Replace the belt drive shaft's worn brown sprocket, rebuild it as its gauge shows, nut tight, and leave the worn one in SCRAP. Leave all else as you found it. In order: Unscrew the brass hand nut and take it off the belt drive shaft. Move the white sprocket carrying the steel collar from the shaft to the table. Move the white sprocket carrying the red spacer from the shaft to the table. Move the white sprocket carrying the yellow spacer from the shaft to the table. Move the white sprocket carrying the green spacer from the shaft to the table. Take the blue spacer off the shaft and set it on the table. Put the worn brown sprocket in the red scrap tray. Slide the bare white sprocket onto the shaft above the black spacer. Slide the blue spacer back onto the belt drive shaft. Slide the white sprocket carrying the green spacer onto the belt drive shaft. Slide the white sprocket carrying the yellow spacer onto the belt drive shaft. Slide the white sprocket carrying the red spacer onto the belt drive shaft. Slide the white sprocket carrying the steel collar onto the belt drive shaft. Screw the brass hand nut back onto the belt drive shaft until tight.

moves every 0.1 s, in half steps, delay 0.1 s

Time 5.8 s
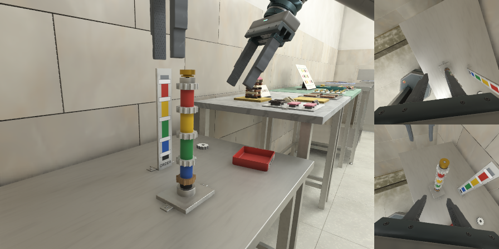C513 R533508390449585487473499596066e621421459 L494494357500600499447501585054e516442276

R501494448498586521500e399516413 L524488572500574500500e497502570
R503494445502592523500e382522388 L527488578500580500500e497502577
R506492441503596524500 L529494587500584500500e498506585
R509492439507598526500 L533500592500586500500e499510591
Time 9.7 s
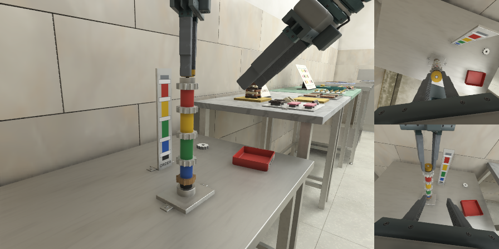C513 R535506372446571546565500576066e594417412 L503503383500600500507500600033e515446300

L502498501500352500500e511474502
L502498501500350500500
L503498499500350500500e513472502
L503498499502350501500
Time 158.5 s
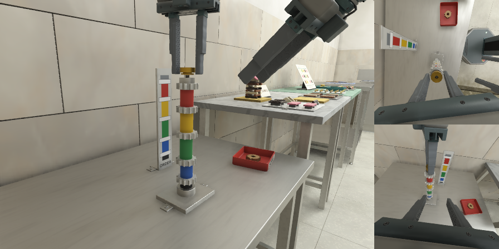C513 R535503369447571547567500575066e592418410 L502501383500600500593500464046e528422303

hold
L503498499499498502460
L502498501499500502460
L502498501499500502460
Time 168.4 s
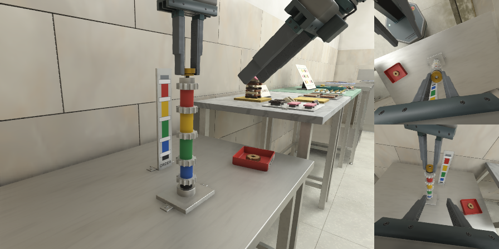C513 R535503369447571547567500575066e592418410 L502502383500600500414500448033e518439300

L503498502500646500500
L502498501500648500500e488530507
L503498499500648500500
L503498499500648500500
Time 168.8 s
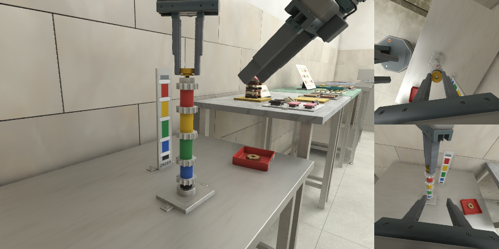C513 R535503369447571547567500575066e592418410 L502502383500600500403500524033e515444300

L503498499500648500500e490528508
L502498501500648500500
L503498502500648500500e493522510
L503498502499646502500
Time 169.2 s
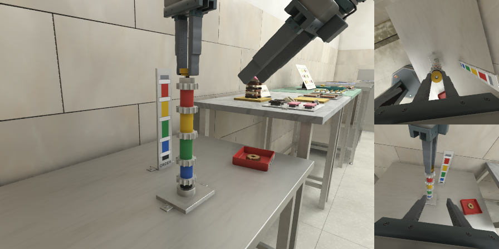C513 R535503369447571547567500575066e592418410 L502502383500600500457500590033e514449300

L503498502499648502500
L502498501500648500500e493522510
L502498501500648500500
L502498501500648500500
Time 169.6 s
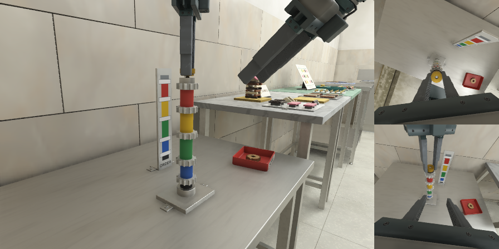C513 R535503369447571547567500575066e592418410 L502502383500600500524500597033e513452301

L502498501499648502500e494520508
L502498501500640500500
L503498502500604500500
hold
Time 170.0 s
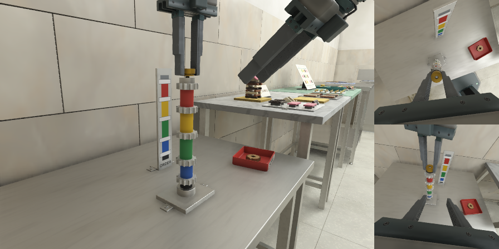C513 R535503369447571547567500575066e592418410 L502502383500600500590500544033e512456302

hold
hold
hold
hold
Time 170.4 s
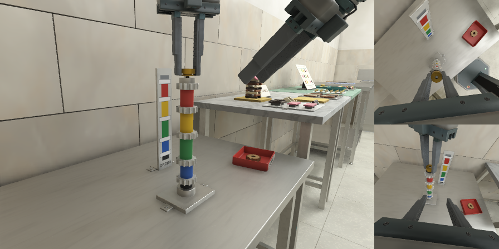C513 R535503369447571547567500575066e592418410 L502502383500600500596500528033e511456302

L502498501499500502513
hold
hold
L504498501500500500500
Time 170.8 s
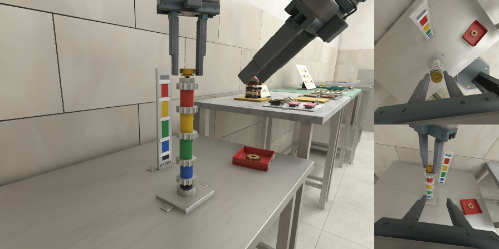C513 R535504369447571547567500575066e592418410 L502502383500600500596500528046e512456302

L504498501500492500500
L504498501500454500500
L503498499500410500500e504488498
L503498499500372500500
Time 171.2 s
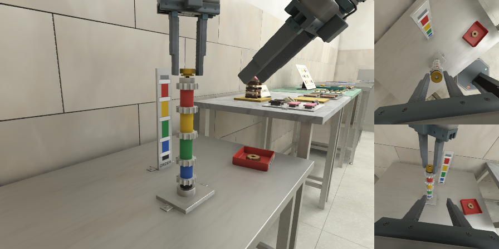C513 R535503369447571547567500575066e592418410 L502502383500600500594500533046e512456302

L503496499502354501500
L504496501502346501500e507478497
L504496501502344501500
L504498501500344500500
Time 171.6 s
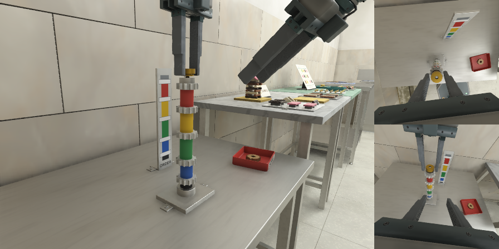C513 R535503369447571547567500575066e592418410 L502502383500600500550500586046e512453301

L502498501500344500500e507480500
L502498501500344500500
L502498501500344500500e510472499
L504498501500344500500
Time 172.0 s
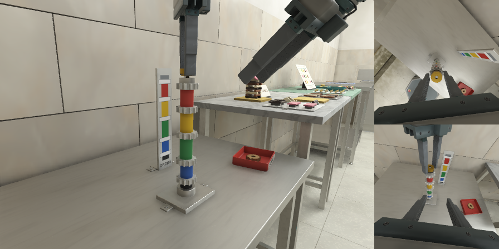C513 R535503369447571547567500575066e592418410 L502502383500600500470500595046e513450300

L504496501500344500500
L504498501500344500500e511474502
L503498499500344500500
L503498499500344500500e513470506
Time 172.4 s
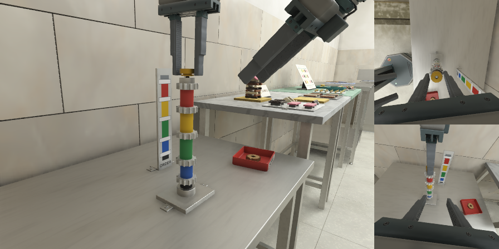C513 R535503369447571547567500575066e592418410 L502502383500600500409500542046e515445300

L503498499500344500500
L502496501500344500500e516468506
L502498501500344500500
L502496501500344500500
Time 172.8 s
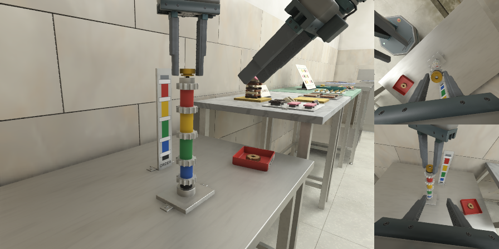C513 R535504369447571547567500575066e592418410 L502502383500600500408500461046e517440300

L503498499500344500500e517468507
L503498499499344502500
L504498501499344502500
L504496501500344500500e521464509
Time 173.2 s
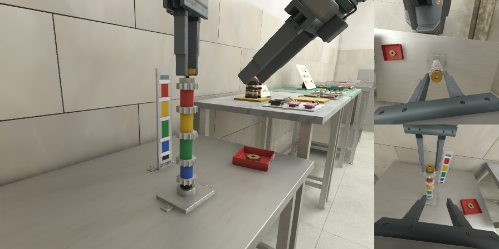C513 R535504369447571547567500575066e592418410 L502502383500600500467500406046e520435300

L504496501502342501500
L503498499502342501500
L503498499502350501500e524464511
L502498501500382500500
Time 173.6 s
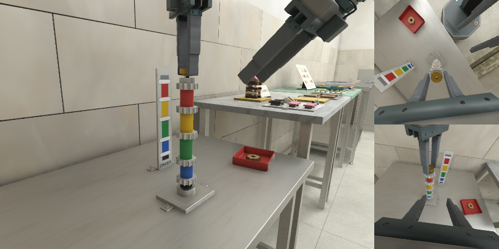C513 R535503369447571547567500575066e592418410 L502502383500600500548500412046e523429301

L503496502500420500500
L503496502500456500500
hold
L503498499
